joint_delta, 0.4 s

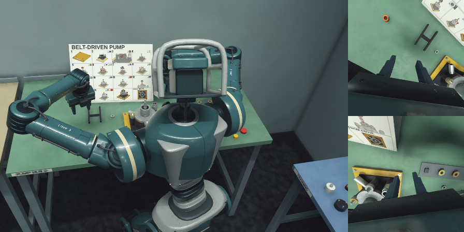R joints 105 44 -108 99 -81 80 52, 478 -209 106, 1 0 -100, 0 -100 0, 35. L joints 121 48 -119 110 -85 71 59, 481 213 161, 26 0 -97, 0 -100 0, 54. Torso joints 350. Base. Camera -550 465 1082, 59 -44 -68, -54 -84 7

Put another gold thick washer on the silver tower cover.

R491660460577442479475500 L501500500499501501499500 B500500500
